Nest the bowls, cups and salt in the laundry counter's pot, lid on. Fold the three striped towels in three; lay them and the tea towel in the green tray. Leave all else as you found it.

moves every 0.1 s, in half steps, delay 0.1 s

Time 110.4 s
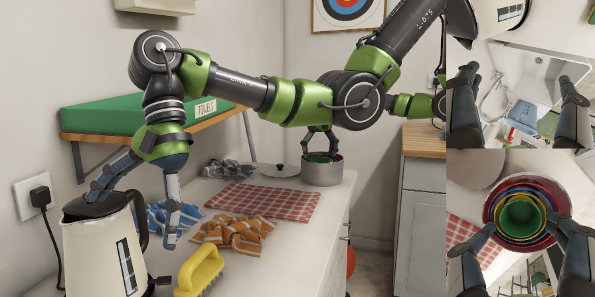C515 R584595571499600499596501527083t500449645i512549647m488550647e674548529 L466559380455588484582533453126t500575645i512426647m488426647e558525419

R498420501
R498418501
R497428500
R500444500
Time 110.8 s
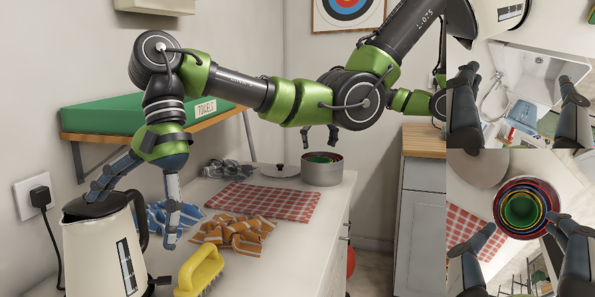C515 R584583571499600500596501527083t500449645i512549647m488550647e672549531 L466559380455588484582533453126t500575645i512426647m488426647e558525419

R500466500
hold
hold
hold
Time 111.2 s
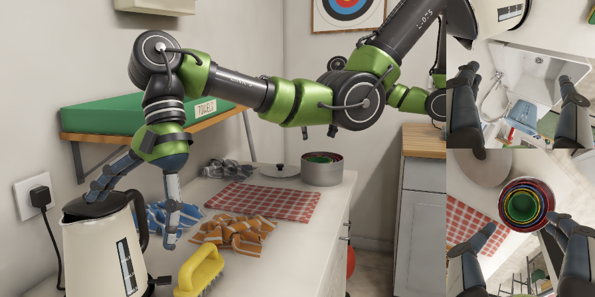C515 R583577571499600500596501527083t500449645i512549647m488550647e671549532 L466559380455588484582533453126t500575645i512426647m488426647e558525419

hold
R500478497501498502500t500503500i500498500m500497500
R494452492502496506500t500505500i500497500
R488418484505494509500t500502500i500498500m500498500
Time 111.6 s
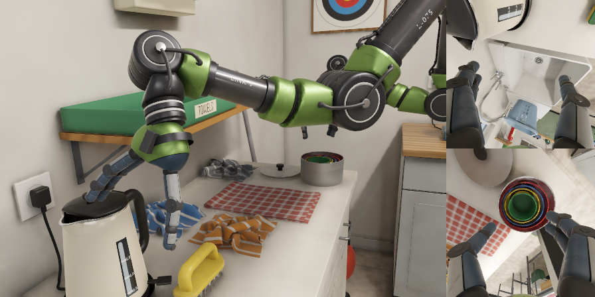C515 R583576571499600500596501527081t500450645i512549647m488549647e670549532 L466559380455588484582533453126t500575645i512426647m488426647e558525419

R481396479504492512500t500506500i500496500m500497500
R479380476506490513500t500499500i500500499m500499500
R475374474507488515500
R468374472508488514500i500501500m500501500
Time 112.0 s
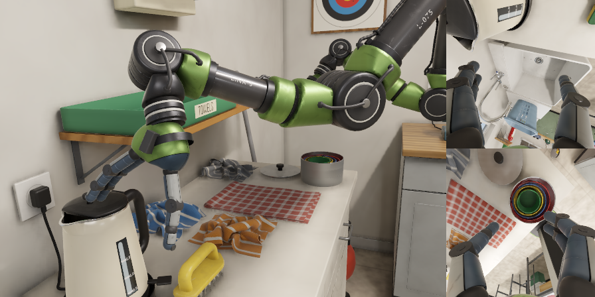C515 R579557567492600503594507532076t500453645i512546646m488546647e665549535 L466559380455588484582533453126t500575645i512426647m488426647e558525419

R460376468507488512500
R449382464506488511500
R439388459506488511500
R433394456506488508500
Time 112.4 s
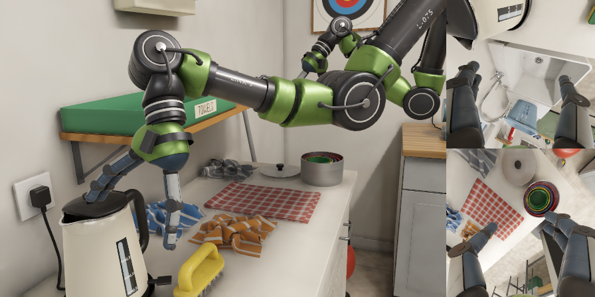C515 R571539562485599507592511539078t500452645i512547647m488547647e652547541 L466559380455588484582533453126t500575645i512426647m488426647e558525419

R428396455506486508500
R424400453506486508500
R420404454505488506500
R408420455502490503500
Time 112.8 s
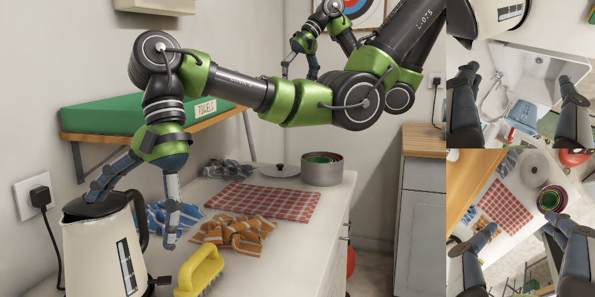C515 R561525556481598509588513545078t500452645i512547647m488547647e638543544 L466559380455588484582533453126t500575645i512426647m488426647e558525419

R397438456500492500500
R385462458496494495500
R379478460494498492500
R373490462494498489500
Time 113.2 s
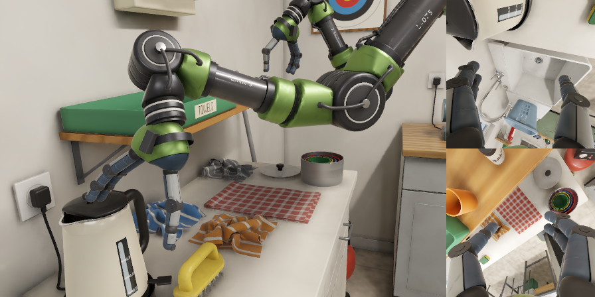C515 R541516549483598508587511548078t500452645i512547647m488547647e616533544 L466559380455588484582533453126t500575645i512426647m488426647e558525419

R373496465494500489500
R376500465494500489500
R380504467494500489500
R391512474493500488500
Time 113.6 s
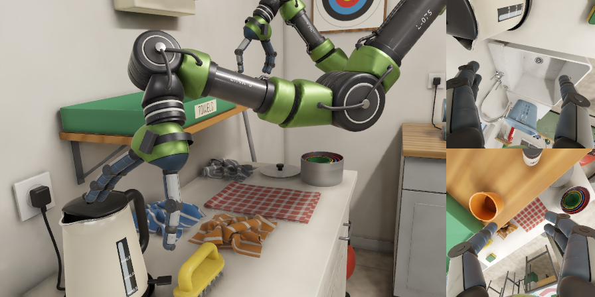C515 R524515544489599505587507548078t500452645i512547647m488547647e606526542 L466559380455588484582533453126t500575645i512426647m488426647e558525419

R404522482493500488500
R423534489493500488500
R443540496494500489500
R464542500494500492500
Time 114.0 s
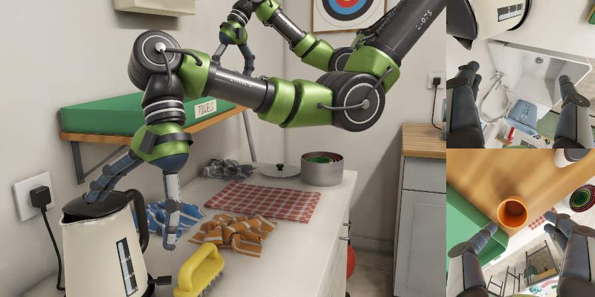C515 R508519541497600501588502548078t500452645i512547647m488547647e596516542 L466559380455588484582533453126t500575645i512426647m488426647e558525419

R481538502
R494530502
R501522502
hold
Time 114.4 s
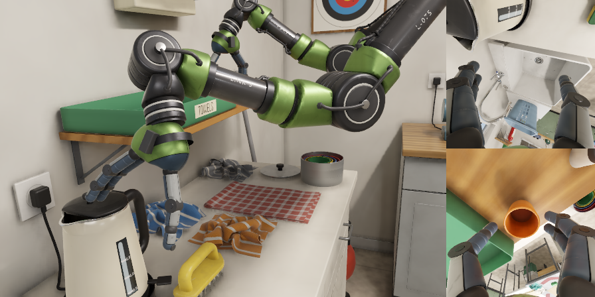C515 R505525541500600499588501548078t500452645i512547647m488547647e595514542 L466559380455588484582533453126t500575645i512426647m488426647e558525419

hold
hold
hold
hold
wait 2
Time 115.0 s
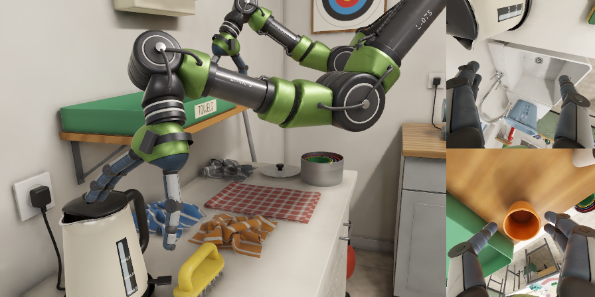C515 R505526541499600499588501548078t500452645i512547647m488547647e595514542 L466559380455588484582533453126t500575645i512426647m488426647e558525419

hold
R504498502
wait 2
Rt500505500i500495500m500496500
hold
Rt500505500m500496500
R506498501t500505500i500495500m500495500
Rt500505500i500495500m500495500
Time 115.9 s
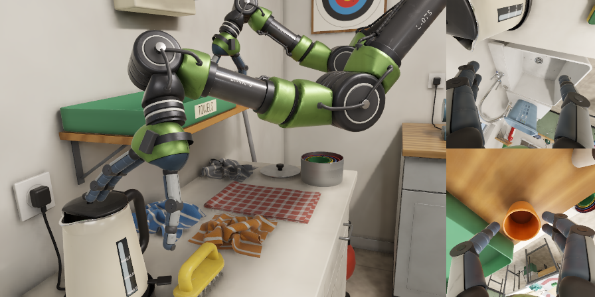C515 R505526541499600499588501548069t500457645i512542647m488543647e595514542 L466559380455588484582533453126t500575645i512426647m488426647e558525419

Rt500505500i500495500m500495500
R504498502t500505500i500495500m500495500
Rt500505500i500495500m500495500
Rt500505500i500495500m500495500
Rt500499500i500499500m500499500
Rt500505499i500496499m500496499
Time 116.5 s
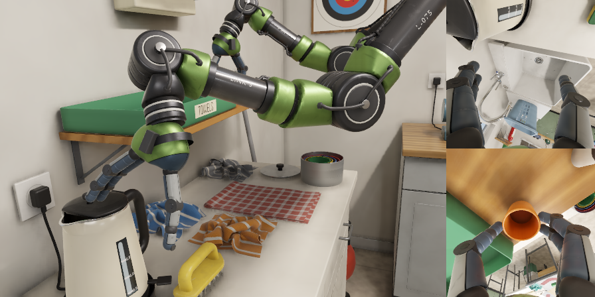C515 R505526541499600499588501548057t500462645i512536647m488537647e595515542 L466559380455588484582533453126t500575645i512426647m488426647e558525419

Rt500510498i500493499m500493499
Rt500515497i500490498m500490498
hold
Ri500489498m500489498
hold
Rt500513498
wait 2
R506490501
R509482498
